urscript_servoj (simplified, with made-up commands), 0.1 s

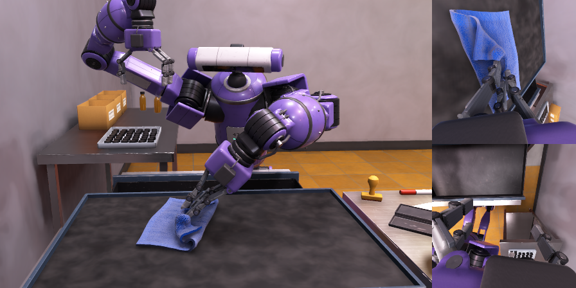R joints 167 94 -90 110 -50 115 -122, 421 -248 384, 0 0 -100, 0 -100 0, 128. L joints 122 46 -79 49 133 -73 24, 774 -22 153, -1 -66 -75, 0 -75 66, 4. Torso joints 348. Camera 1583 181 521, -95 -17 -26, -18 98 0
right: servoj([2.9170, 1.6391, -1.5643, 1.9169, -0.8810, 2.0106, -2.1350])
right: rq_move(0)
left: servoj([2.1252, 0.8062, -1.3762, 0.8468, 2.3198, -1.2752, 0.4136])
left: rq_move(246)
set_torso([0.348])

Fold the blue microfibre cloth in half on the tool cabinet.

right: servoj([2.9164, 1.6391, -1.5646, 1.9162, -0.8816, 2.0104, -2.1361])
left: servoj([2.1042, 0.8001, -1.3524, 0.8423, 2.3379, -1.2553, 0.4071])
left: rq_move(241)
